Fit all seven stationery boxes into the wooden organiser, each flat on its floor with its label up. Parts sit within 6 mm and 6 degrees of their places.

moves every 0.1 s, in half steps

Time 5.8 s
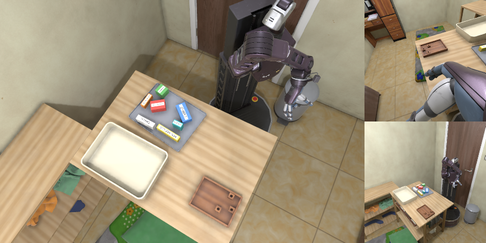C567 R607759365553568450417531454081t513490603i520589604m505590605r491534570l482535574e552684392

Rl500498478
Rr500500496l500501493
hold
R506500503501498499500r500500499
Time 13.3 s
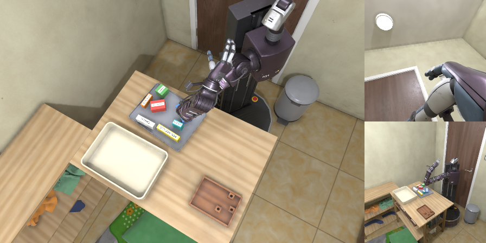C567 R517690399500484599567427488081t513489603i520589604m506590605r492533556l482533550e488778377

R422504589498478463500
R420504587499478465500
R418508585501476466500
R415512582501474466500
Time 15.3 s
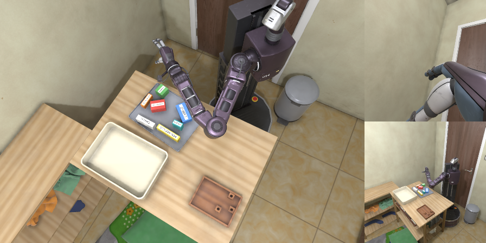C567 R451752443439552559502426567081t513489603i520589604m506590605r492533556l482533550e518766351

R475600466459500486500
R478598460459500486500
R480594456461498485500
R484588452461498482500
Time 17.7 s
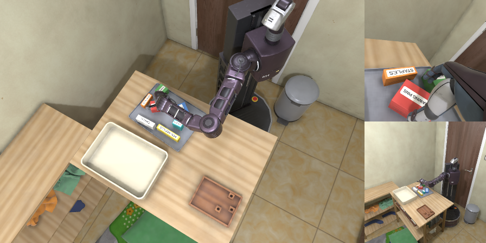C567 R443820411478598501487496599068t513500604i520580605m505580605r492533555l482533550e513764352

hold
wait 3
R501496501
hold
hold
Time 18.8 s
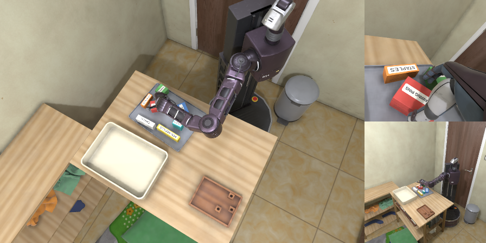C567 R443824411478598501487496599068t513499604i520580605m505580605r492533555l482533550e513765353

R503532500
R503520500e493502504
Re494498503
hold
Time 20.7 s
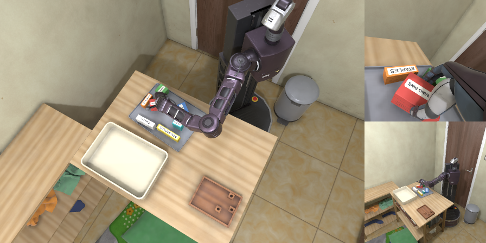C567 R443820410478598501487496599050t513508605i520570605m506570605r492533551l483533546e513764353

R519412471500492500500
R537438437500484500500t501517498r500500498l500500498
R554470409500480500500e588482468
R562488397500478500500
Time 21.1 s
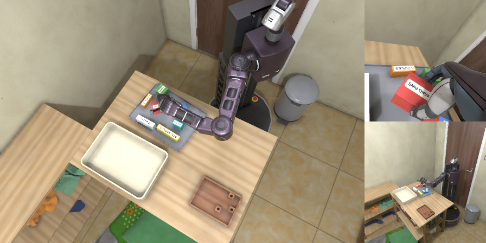C567 R449809400479598499478496598050t513508605i520570605m506570605r492533549l482533545e525759347

R562498394500476500500r500501499l500501499
R560502395500474500500
R560504398500474500500e601502492
R560502398499476499500e588500499
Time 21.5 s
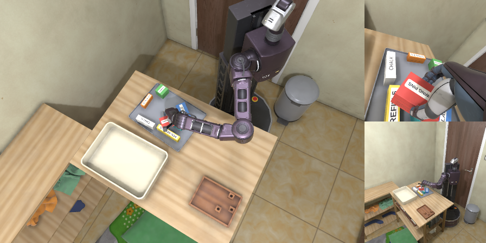C567 R462809377479598495460496592050t513508605i520570605m506570605r492534549l482534544e546759344

R560502395499476499500r500501499l500501499e586498503
R559502397499476499500
R560502395499476501500
R560500398499476501500
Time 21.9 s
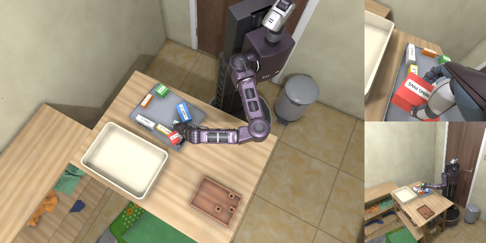C567 R474810356480598491446496584050t513508605i520570605m506570605r492535548l482535543e562760345

R562502397499476499500r499501499e558502514
R560502398499476499500e546502514
R559502397499476499500e537504512
R559502397500476500500e528494509
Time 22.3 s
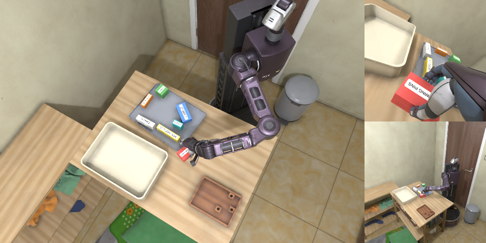C567 R485811336482598488433497575050t513508605i520570605m506570605r491535547l482535543e572762348

R560500395500476500500e518472505
R560500395499474499500e511454500
R560500398497474500500
R559500397497476500500e497480497
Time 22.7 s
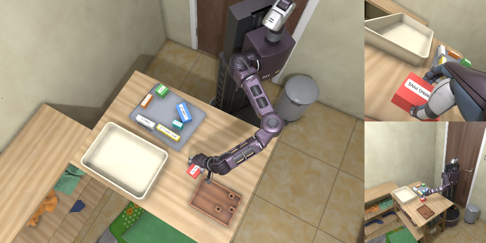C567 R497811315484598485422497562050t513508605i520570605m506570605r491535547l482535543e575756349

R557502401500476500500e490492496
R551508409499478499500e480504494
R540520432499482499500e483526494
R526532455e482528495
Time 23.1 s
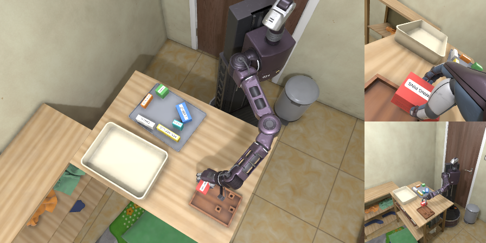C567 R506814298487598484414497551050t513508605i520570605m506570605r491535547l482535543e573757348

R515534481499494499500
R506516494
hold
hold
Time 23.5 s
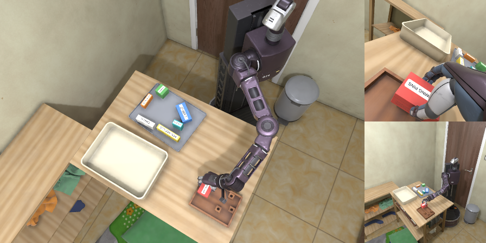C567 R507818296487598483413497550050t513508605i520570605m506570605r491535547l482535543e571760348

hold
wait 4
R500496503t502516498m499493499r500501500
hold
hold
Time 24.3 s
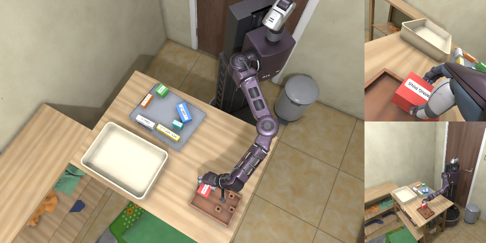C567 R507818296488598483413498550050t514508605i519570605m505570605r491536547l482535543e571760348

R497512500
R494524500500498503500
R494528500
R499522501
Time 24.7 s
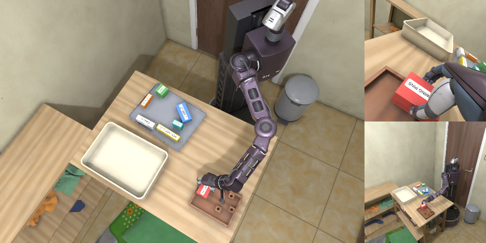C567 R506822296487598483413497549050t514508605i519570605m505570605r491536547l482535543e570763348

R501520504
R500522508
hold
hold
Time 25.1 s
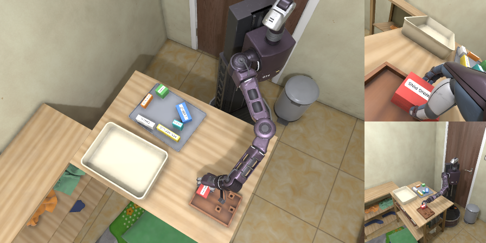C567 R506825296487598483413497549050t514508605i520570605m505570605r491536547l482535543e570766348

Rt500517498m500493499
hold
hold
R500500503t500508500i500496500m500496500
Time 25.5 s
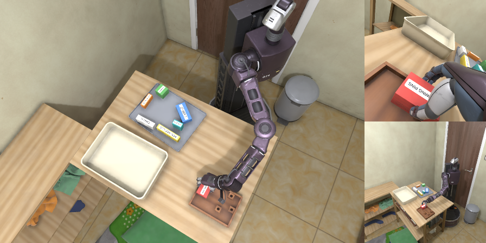C567 R506826296487598483413497549050t513508605i520570605m505570605r491536547l482535543e570766348

Rt501500500i500499500m499500500
Rt500498500i500502500m500502500
Rt500496500i500504500m500504500
R501498501t500495500i500507500m500507500r500500501l500500501
Rt500495500r500500503l501498503
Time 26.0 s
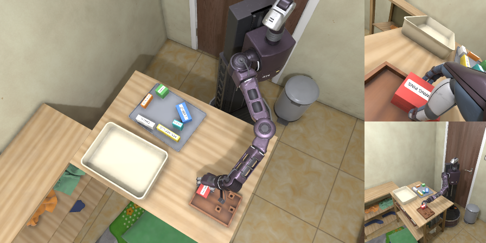C567 R506826297487598483413497549059t513503605i520575605m505575606r491536547l481535543e570766348

Rt500498500i500503500m500503500r500499503l500499503
Rr500498505l501498503
Rr500499503l500499504
Rr500500503
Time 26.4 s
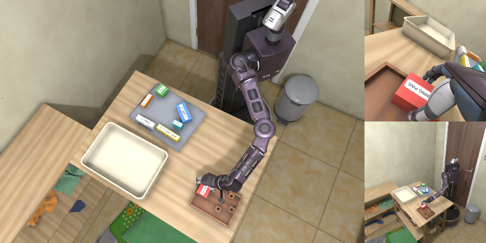C567 R506826296487598483413497549064t513501605i520578605m505578605r491534552l482533547e569766348

Rr500500502
Rl501500501
R501488504r500500501l501500501
R501470504r500500501
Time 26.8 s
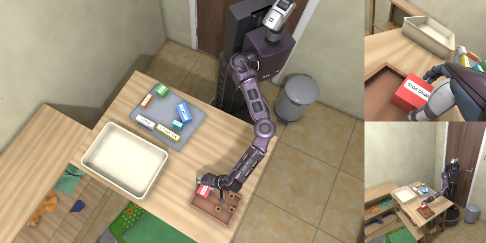C567 R506825297487598483413497549064t513501605i520578605m505578605r491534554l482533550e570766348

R501448501e507462499
R501432501r500499501
R500428503
R500436503
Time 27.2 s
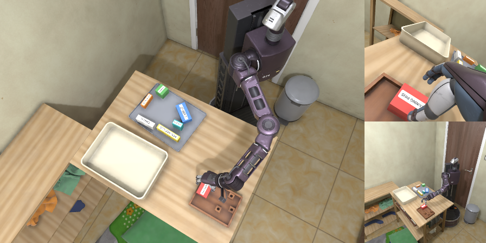C567 R506814296487598483413497549064t513501605i520578605m505578605r491534555l482533550e572758348

R500454503
hold
hold
R503498503
hold
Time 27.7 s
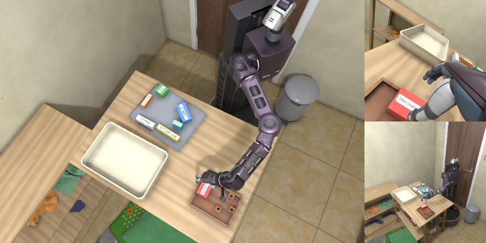C567 R506808297487598483413497549064t513501605i520578605m505578605r491534556l482533550e572755348

R503494503
R500472503
R500448503e499464501
R500434503e499456501
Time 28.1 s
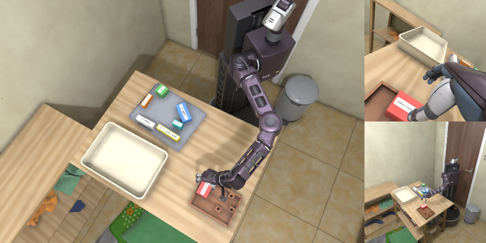C567 R506802297487598483413497549064t513501605i520578605m505578605r491534556l482533550e573752348

R503440503
R500460503
hold
hold
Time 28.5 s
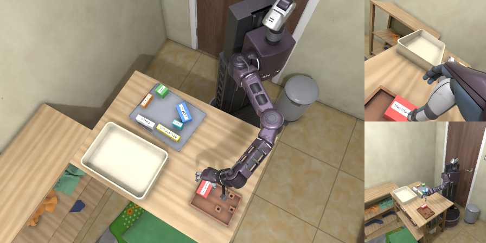C567 R506796297487598483413497549064t513501605i520578605m505578605r491534556l482533550e573748349

R501498501
hold
B496502500
B486506500
B472512500
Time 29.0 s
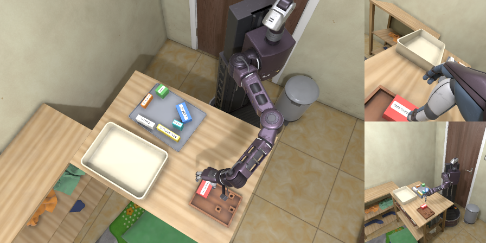C567 R506796297486598483413496549064t513501605i520578605m505578605r491534556l482533550e573748351

B459518500
B450522500
B446524500
B449523500
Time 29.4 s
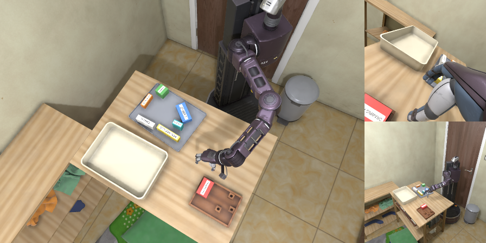C567 R506795320486598482413497549064t513501605i520578605m505578605r491534556l482533550e573747372

B455520500
B467514500
B482508500
hold
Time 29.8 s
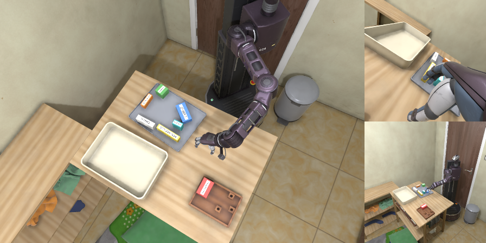C567 R506795337487598482413497549064t513501605i520578605m505578605r491534556l482533550e573748388

hold
hold
hold
hold
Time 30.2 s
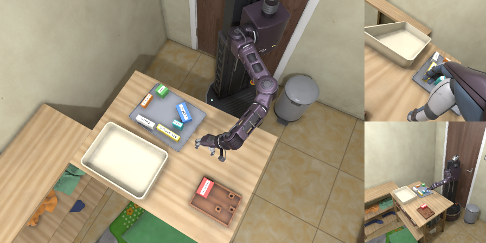C567 R506796335486598483413496549064t513501605i520578605m505578605r491534556l482533550e573748387

hold
hold
hold
hold
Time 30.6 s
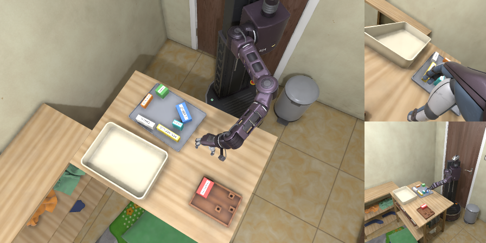C567 R506796335486598483413497549064t513501605i520578605m505578605r491534556l482533550e573748387

hold
R500496503
R491492503499496499500
R474484502496492496500
R453474506493486493500
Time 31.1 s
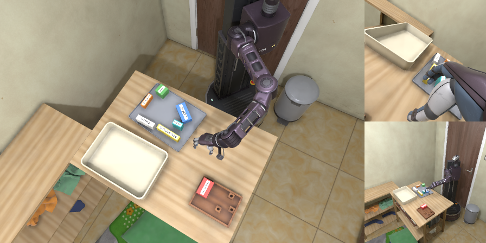C567 R504795335488598482412498547064t513501605i520578605m505578605r491534556l482533550e572746387

R435466513490480490500e466446499
R419460522487474490500e456428503
R409460535486470494500e447416509
R401466550486466500500
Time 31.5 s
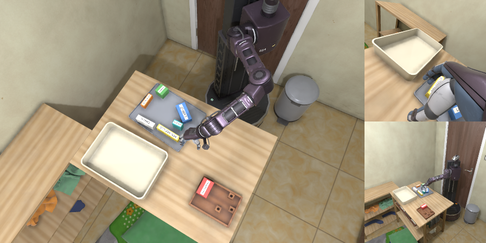C567 R487787339498596472405507530064t513501605i520578605m505578605r491534556l482533550e564734388

R397474569490466504500
R403488587496468510500
R417506601503470514500
R437524613511470517500
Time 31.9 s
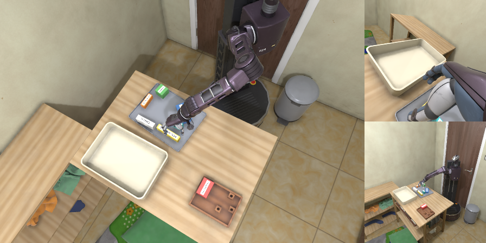C567 R469786356499595470400502508064t513501605i520578605m505578605r491534556l482533550e550716393

R461538618519472517500
R486548619527472516500
R510554615534472515500e412452562
R529552605539472512500e417464560
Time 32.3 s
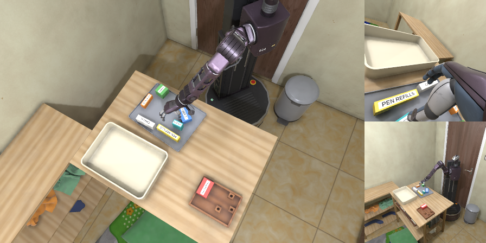C567 R467796379493599487401492489064t513501605i520578605m505578605r491534556l482533550e532703405

R540546597542472509500e424474556
R546538583541472505500e435484548
R547528569537474504500e447492540
R543520553530478502500e458496532
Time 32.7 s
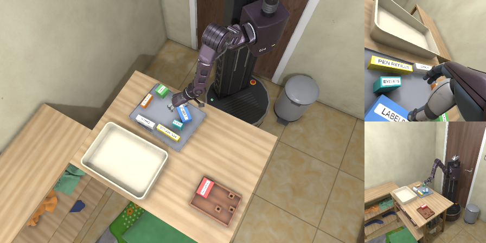C567 R474803394490599509404493472064t513501605i520578605m505578605r491534556l482533550e518699416

R532512536523482500500e471500522
R521506522514490500500e483502514
Re491502505
R503500503
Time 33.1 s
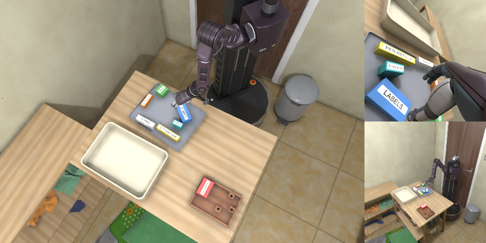C567 R479804399488598519407496463064t513501605i520578605m505578605r491534556l482533550e514699419

hold
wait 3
R503500500
R504500499
hold
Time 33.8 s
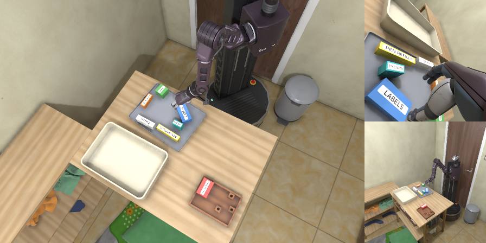C567 R479804399489598518407496463064t513501605i520578605m505578605r491534556l482533550e514699419

hold
hold
R503522500t500498500i500502500m500502500e493518481
R503544500e488536464
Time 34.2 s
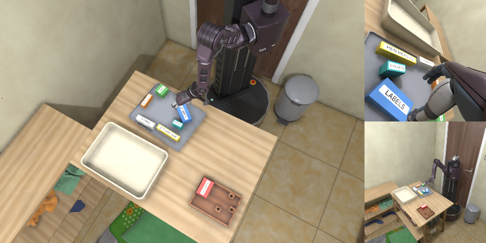C567 R479807399489598518407496463066t513500605i520579605m505579606r491534556l482533550e514700418

R503564500e486554450
R501568501e477560456
R503564503e468560467
R503550503499498499500e468548481
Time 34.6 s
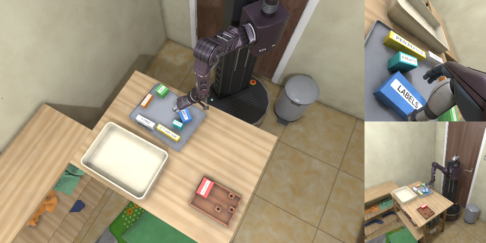C567 R479820399489598519407496463068t513499605i520579605m505579605r491534556l482533550e510710410

R504528502e479528492
R503510503
hold
hold
hold
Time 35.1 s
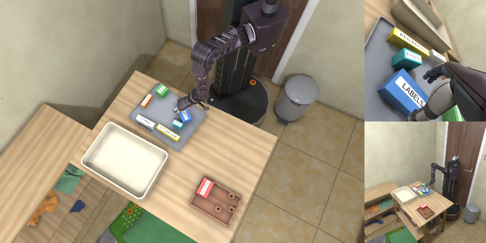C567 R479822399489598518407497463068t513499605i520579605m505579605r491534556l482533550e507714409

R503516500
R503532500500502503500
R500538500
R500532500
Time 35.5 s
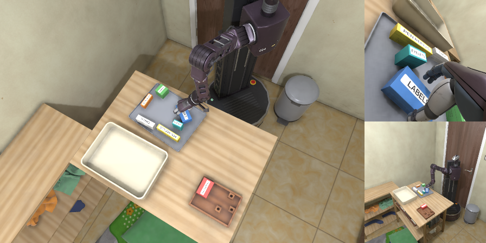C567 R479826399488598518407496463068t513499605i520579605m505579605r491534556l482533550e505719407

R501518501
hold
hold
hold
Rt500504500i500495500m500495500
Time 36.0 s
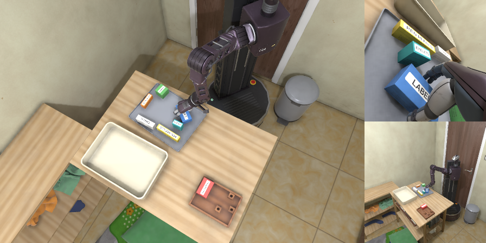C567 R479829399488598518407496463068t513499605i520579605m505579605r491534556l482533550e504721406

hold
Rt500504500i500495500m500495500
Rt499504500i500495500m500495500
Rt499504500i500495500m500495500
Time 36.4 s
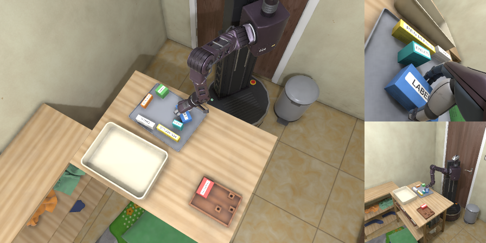C567 R479829399488598518407496463057t513504605i520573605m505573606r491534556l482533550e504721406

Rt500504500i500495500m501495500
Rt500504500i500495500m501495500
Rt500503500i500499500m500499499
Rt500509500i500497500m500497499r500500498l500500499
Rt501516499i500494500m499494499l500500498
R501486501m500493499r500500497l501500498
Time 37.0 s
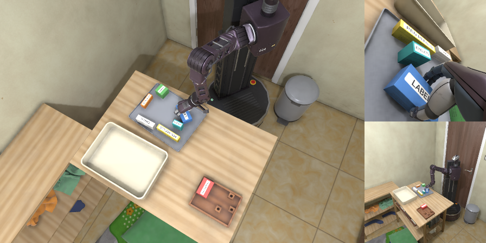C567 R479829399488598518407496463050t513507605i520570605m505570605r492534554l482533549e504721406

R501462501t501516498i499491499m500491498l501500498
R504432496500498500500r500500498l501500498
R507408487t501515499r500500498l500500498
R515412464500492500500r500500498l500500498
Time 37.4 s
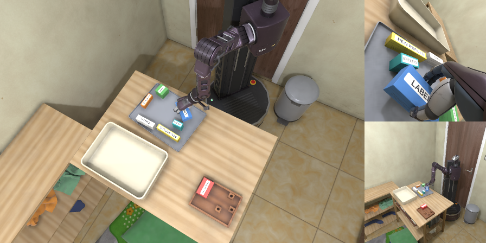C567 R479818398488598518407496463050t513507604i520569605m505569605r492533552l483533546e511710409

R526440428500484500500
R538472398500476500500m500493499r500500498l500501498e567492472
R544492384500472500500
R549500384500472500500
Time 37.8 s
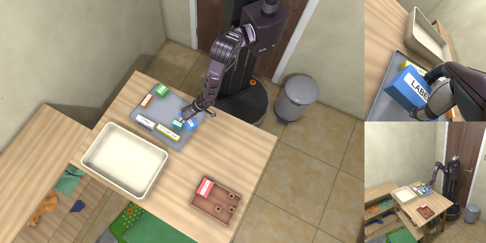C567 R486811378486598516414496448050t513507605i520569605m506569605r492533549l482534544e525706405

R552500387500472500500r500501499l500501499e594530448
R555498389500472500500e621542445
R559498391500472500500e631554449
R563500392500472500500e642576458
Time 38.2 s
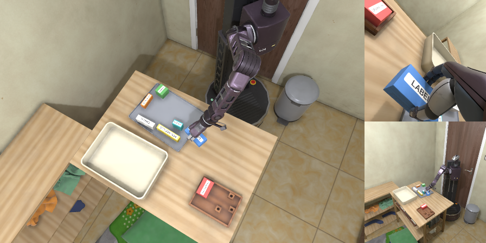C567 R497811356483597514425497434050t513507605i520569605m506569605r492534548l482534543e547713395

R567500394497472500500m499493499r500501499l500501499e648600466
R573498394497470500500e632608479
R579498400500472500500e592592489
R578500408499474499500e548562495
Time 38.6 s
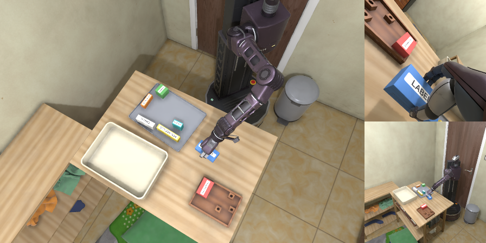C567 R511811336480597511440497420050t513507605i520569605m505569605r492535547l482535542e572732390

R571500418499476499500r499501499e518536496
R561500431499480499500e502520496
R551500443500484500500e496520493
R533502465500490500500e497518494
